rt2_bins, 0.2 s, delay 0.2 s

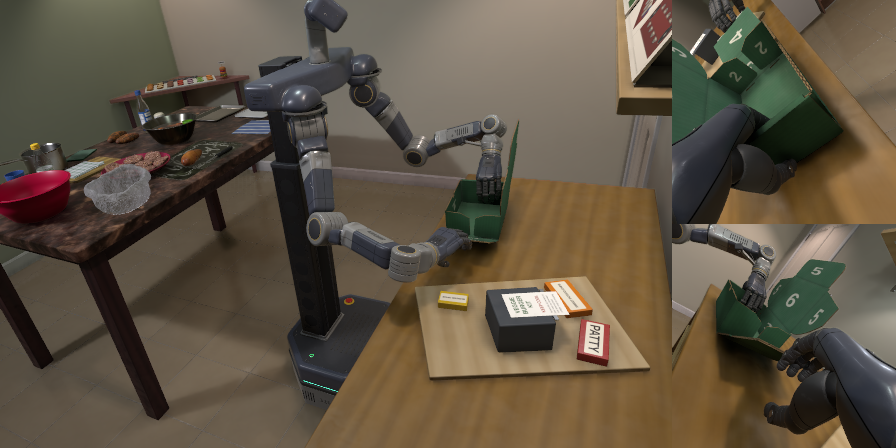R 518 -299 56, 18 58 -80, 24 76 61, 41, tips 15 19 125, 21 74 126, 4 74 125, -12 75 122, -27 77 109. L 524 112 21, 5 -3 -100, -3 100 -3, 5, tips 17 -42 123, 21 -62 125, 3 -63 125, -12 -62 121, -28 -63 109. Base. Camera 780 -1333 752, -44 76 -48, 89 44 -11

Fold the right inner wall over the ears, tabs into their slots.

0 128 158 134 142 125 138 147 128 128 128 128 128 128 128 128 128 128 128 128 128 128 128 128 128 128 128 128 128 255 128 128 128 128 128 128 128 128 128 128 128 128 128 128 128 128 128 128
